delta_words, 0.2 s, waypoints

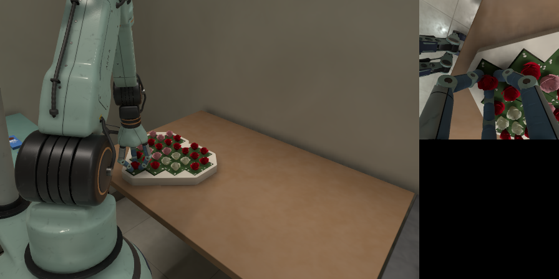R -225 552 810, 0 100 0, 66 0 75, 18, tips 0 -19 146, 15 8 146, -14 8 146. Base. Camera 1421, 1 48 88, 100 -3 0

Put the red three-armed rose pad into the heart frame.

R down 4 tipaway 0 close 15t500509496i495492497m503495498 B500500500
